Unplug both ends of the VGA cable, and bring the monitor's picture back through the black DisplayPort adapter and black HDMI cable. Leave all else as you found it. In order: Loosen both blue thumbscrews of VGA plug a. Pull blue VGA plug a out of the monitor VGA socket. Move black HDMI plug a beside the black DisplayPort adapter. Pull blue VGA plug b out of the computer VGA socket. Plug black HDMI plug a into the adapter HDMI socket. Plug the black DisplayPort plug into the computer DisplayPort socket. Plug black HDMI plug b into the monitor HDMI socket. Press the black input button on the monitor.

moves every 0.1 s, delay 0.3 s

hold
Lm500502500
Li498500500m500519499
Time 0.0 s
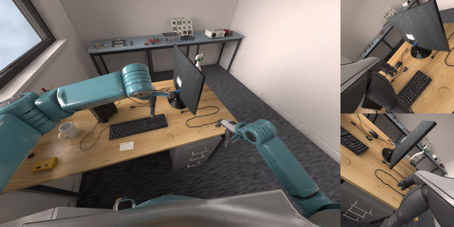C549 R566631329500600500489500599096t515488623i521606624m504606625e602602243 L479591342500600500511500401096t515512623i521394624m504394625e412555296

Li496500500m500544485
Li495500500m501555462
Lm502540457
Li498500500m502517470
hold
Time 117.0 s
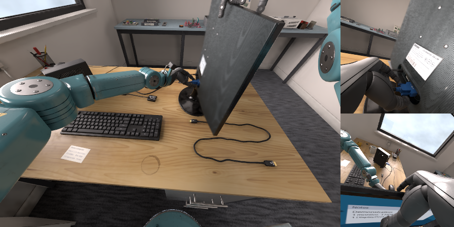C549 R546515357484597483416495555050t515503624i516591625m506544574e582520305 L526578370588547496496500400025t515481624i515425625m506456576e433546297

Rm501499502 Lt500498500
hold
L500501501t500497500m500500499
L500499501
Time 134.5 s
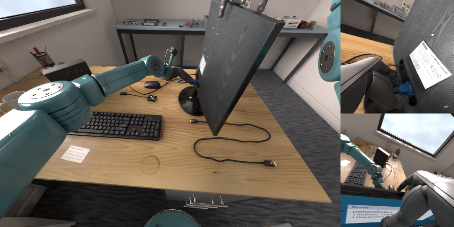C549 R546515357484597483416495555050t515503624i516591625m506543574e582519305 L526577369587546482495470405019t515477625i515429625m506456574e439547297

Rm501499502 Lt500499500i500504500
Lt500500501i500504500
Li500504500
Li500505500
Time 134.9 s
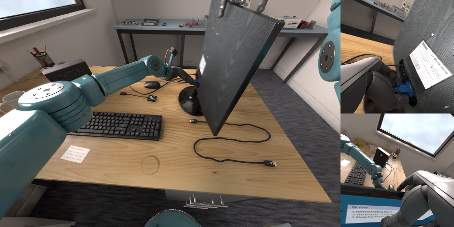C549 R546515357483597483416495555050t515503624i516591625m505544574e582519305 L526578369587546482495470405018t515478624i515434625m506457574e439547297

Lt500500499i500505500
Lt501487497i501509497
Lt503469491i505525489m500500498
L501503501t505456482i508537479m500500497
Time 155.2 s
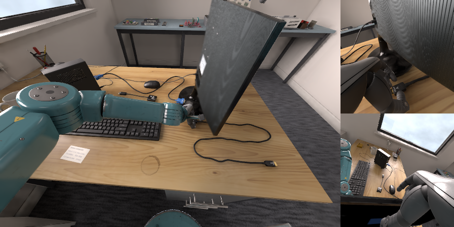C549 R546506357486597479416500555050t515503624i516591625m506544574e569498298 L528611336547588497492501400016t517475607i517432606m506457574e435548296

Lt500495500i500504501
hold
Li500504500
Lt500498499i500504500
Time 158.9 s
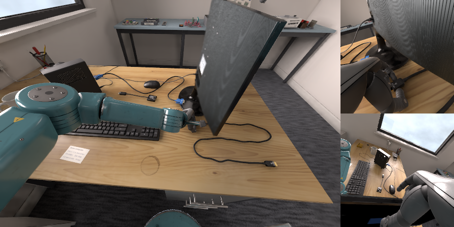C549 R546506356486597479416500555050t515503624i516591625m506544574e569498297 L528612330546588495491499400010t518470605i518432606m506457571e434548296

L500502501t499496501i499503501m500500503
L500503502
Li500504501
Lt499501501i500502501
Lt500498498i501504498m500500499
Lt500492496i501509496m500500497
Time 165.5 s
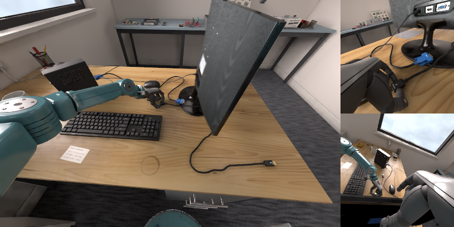C549 R546506357486597479416500555050t515503624i516591625m506544574e568497297 L487612365548586484464502407013t518472606i517432608m506455563e418553292

Lm500500506
hold
Lt499501500m500500503
Lt499500500
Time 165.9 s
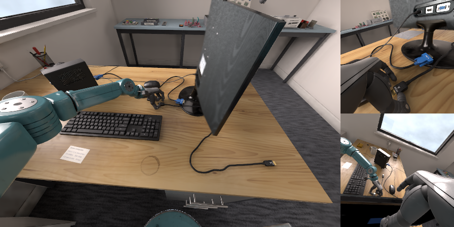C549 R546506357486597479416500555050t515503624i516591625m506544574e568497297 L487612365548586484464502407021t517479606i517429608m506456571e418553292

hold
L500498500t499499500
L500489500500501499500
L498477498t500498501
L494467491
L491465487t501499500
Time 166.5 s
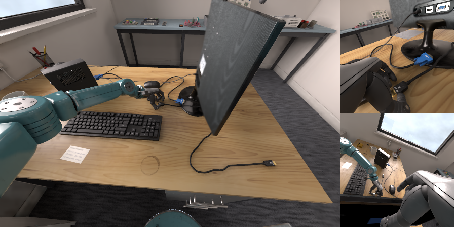C549 R546506357486597479416500555050t515503624i516591625m506544574e568497297 L487612365548586483464502407021t516479606i517429608m506456574e417553292

L491470488
L493480491e487482495
L497490495
hold
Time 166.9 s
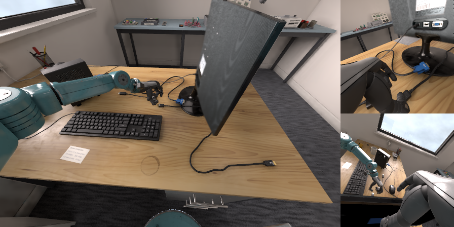C549 R546506357486597479416500555050t515503624i516591625m506544574e568497297 L484598362549586484464503407019t517477607i517429608m506456574e409543290

hold
hold
R498494498499504501500e520519509 L497493498500498501500t500496500i500504500
R496488494499508502500 L493486495500497502500t500491500i501510500
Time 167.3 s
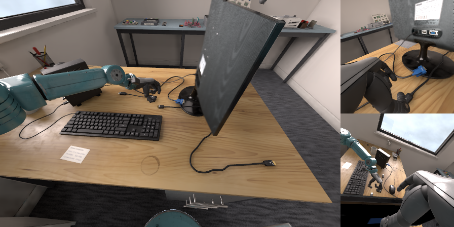C549 R546506357486597479416500555050t515503624i516591625m506544574e567496297 L483595360549586483463503407019t517477606i517429608m506456574e407541289

R496485491498511503500 L490479493501495503500t500494500i500502499
R487477488497517504500 L484468488501493504500t501494498i501505497m500500498
R477469486497523505500 L478455484500490505500t501500500i501504500m500500501
R468466487497525506500 L475448482500489507500i500504501m500500501e483450477
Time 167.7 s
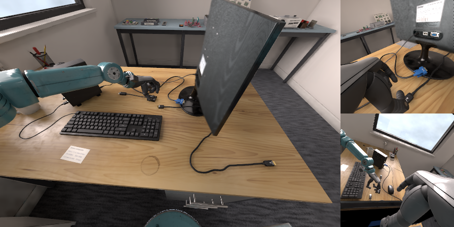C549 R544502355481596479422499563050t515503624i516591625m506544574e575504300 L480590358547587486468502405010t517471606i518436608m506456574e404534287

R462466490496525507500 L475447481500488507500t500499501i500503501m500500501
R459466492496525507500 L475449482500489507500t500497500e487459472
R459467493496525506500 L477454483500490506500t500497499i501503499e491467475
R462469493497523505500 L483465487500492505500t501492496i502509496m500500497e494476480
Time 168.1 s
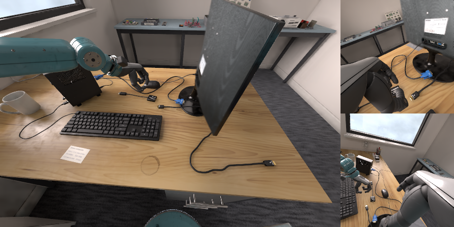C549 R532488350467593483449497586050t515503624i516591625m506544574e575503299 L470569351541591494483501401007t518470606i518439608m506456574e396515278

R466473493497520505500e476474484 L489477492500495503500t500499500i500501500m499500500e496485488
R474479495498515504500e482478484 L494489497499497502500t500496499i500503499m500500499
R483486497499511503500 L499497499499499501500t499502502i499495502m500500502
L501500500
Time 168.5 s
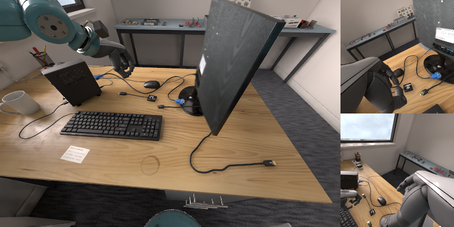C549 R515475347456589491480499598050t515503624i516591625m506544574e565492294 L463554346535594499495501400000t518464604i519445605m506456573e394504269

R498499500 Lm500500501
hold
hold
B500501500
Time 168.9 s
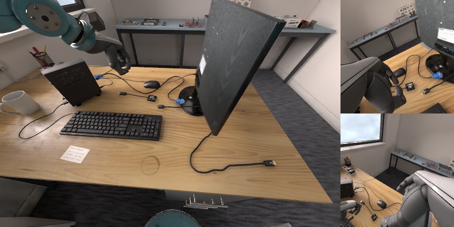C549 R510471346453588495489500599050t515503624i516591625m506544574e561489291 L462553345534594498496500400002t518465606i518440607m506456574e394503268

B503506503
B507514508
B511524514
B515533519
B519541523
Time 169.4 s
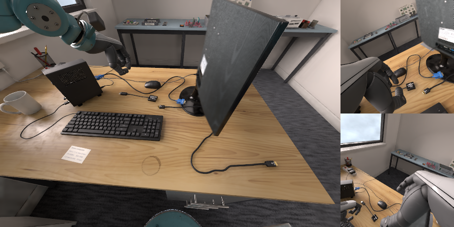C549 R510471346453588495489500599050t515503624i516591625m506544574e561489291 L462553345534594498496500400002t518465606i518440607m506456574e393503269

B522548527
B524553530
B525557532
B526560533
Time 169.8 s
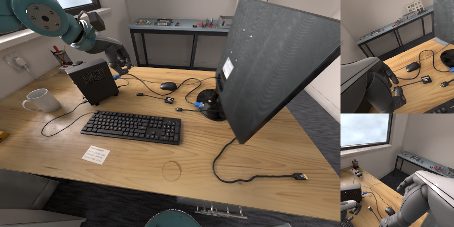C549 R510471346453588495489500599050t515503624i516591625m506544574e561489291 L462553345534594498496500400002t518465606i518440607m506456574e393503268

B526561534
B526560534
B526557533
R501499500 B524553530
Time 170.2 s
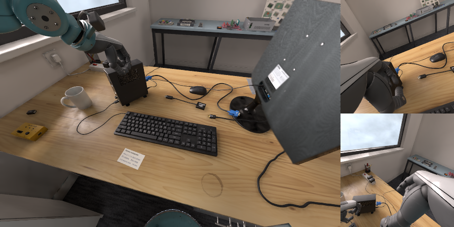C549 R510471346453588495489500599050t515503624i516591625m506544574e561489291 L462553345534594498496500400002t518465606i518440607m506456574e394503268

B522548527
B519542524
B516535520
B512526515
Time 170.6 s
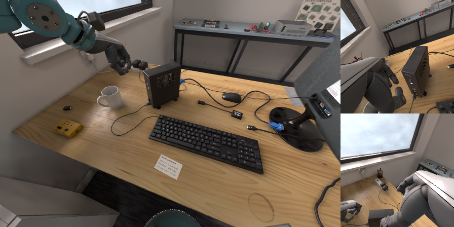C549 R510471346453588495489500599050t515503624i516591625m506544574e561489291 L462553345534594498496500400002t518465606i518440607m506456574e394503268

B508517510
B503508504
hold
hold
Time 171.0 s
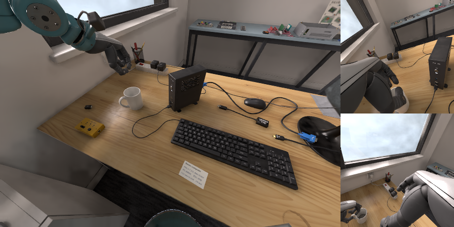C549 R510471346453588495489500599050t515503624i516591625m506544574e561489291 L462553345534594498495500400002t518465606i518440607m506456574e394503268

hold
hold
hold
hold
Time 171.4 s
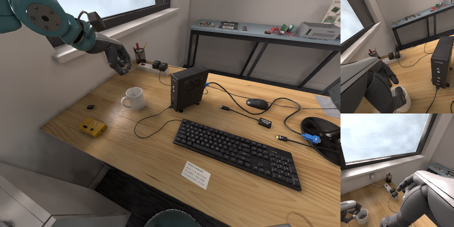C549 R510471346453588495489500599050t515503624i516591625m506544574e561489291 L462553345534594498496500400002t518465606i518440607m506456574e394503269

hold
Rt500499500i500501500
Rt500495500i500506500
Rt500490500i500511500
Rt500487499i500512499
Ri500508498
Rt500495499i500503499
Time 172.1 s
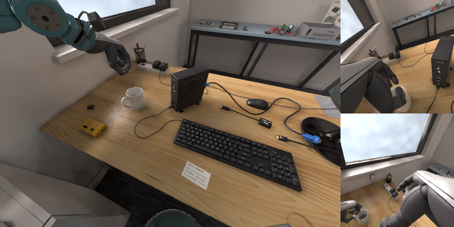C549 R510471346453588495489500599055t515500624i516595625m506544574e561489291 L462553345534594498496500400002t518465606i518440607m506456574e394503269

hold
hold
R504509505501499499500t500503501i500497501 L509498503
R509520510502498497500t500508501i500491501 L519496507
R516534518504497495500t500513501i500488501 L532494512499501500500
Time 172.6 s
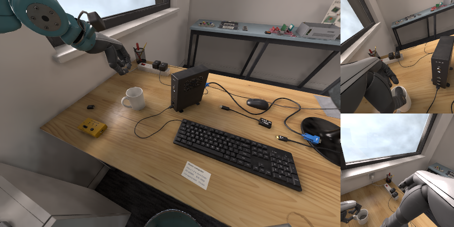C549 R510471346453588495489500599071t515488623i516604624m506544574e561489291 L462553345534594498496500400002t518465606i518440607m506456574e394503269

R520542522505496494500t500512500i500489500 L541493514
R522547524505495494500t500511500i500489500 L547494516e542493522
R523548524505495495500t500512500i500489500 L550497516500500501500e547494521
R525549524505494497500t500514500i500489500 L551501514e547498519
